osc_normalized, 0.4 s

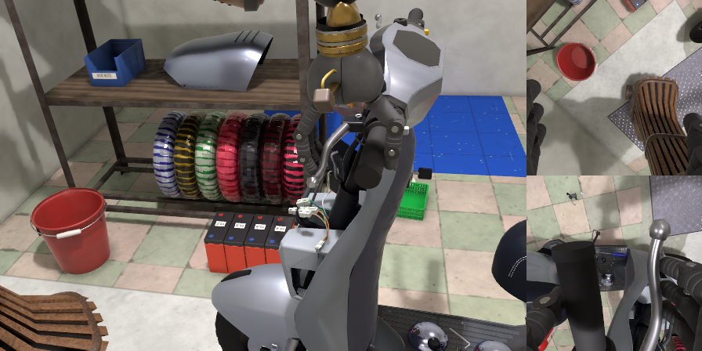R 539 -748 1020, 4 -7 -100, -63 77 -8, 81, tips 0 -50 146, 23 48 147, 0 49 147, -23 49 147. L 435 372 1162, 0 0 -100, 0 -100 0, 126, tips 0 76 145, 23 -74 147, 0 -74 147, -23 -74 147. Camera 155 -1190 1363, 41 74 -53, 84 -53 -8

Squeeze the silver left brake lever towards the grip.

[0.037, -0.043, -0.006, 0.005, -0.004, 0.001, 0.58, 0.000, 0.075, -0.033, 0.000, -0.058, -0.015, 0.000, -0.073, -0.014, 0.000, -0.093, -0.020, 0.000, 0.000, 0.000, 0.000, 0.000, 0.000, -1.00, 0.000, 0.000, 0.000, 0.000, 0.000, 0.000, 0.000, 0.000, 0.000, 0.000, 0.000, 0.000]
